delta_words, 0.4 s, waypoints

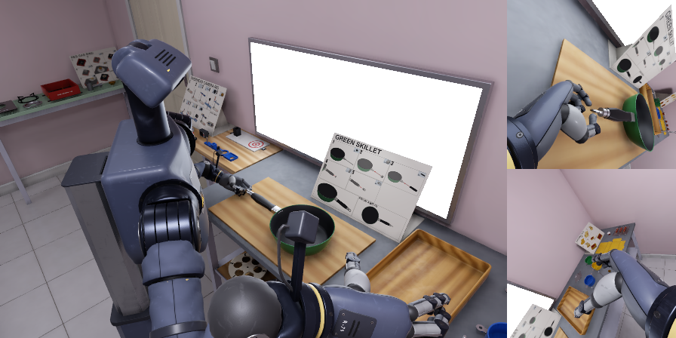R 157 379 316, 50 38 78, 80 12 -58, 96, tips 15 -12 123, 21 106 124, 4 106 125, -13 107 122, -28 104 102. L -92 889 1253, 56 17 -81, -67 -48 -56, 8, tips 18 -30 106, 18 -64 107, 7 -44 73, -10 -41 64, -22 -39 59. Camera 949, -4 53 85, 100 7 0

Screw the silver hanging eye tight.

R right 0 tipaway 0 L up 5 away 2 tipnear 41 ccw 19 tipleft 27 open 1t500500500i500500500m500500501r500501502l500500500
